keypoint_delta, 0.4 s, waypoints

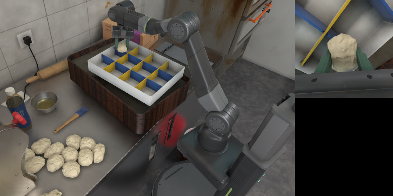R -82 738 1155, -7 100 3, -99 -6 -14, 46. Base. Camera 1766, 6 69 72, 100 -8 0

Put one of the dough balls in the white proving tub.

R495504505520501501483500495 B500500500
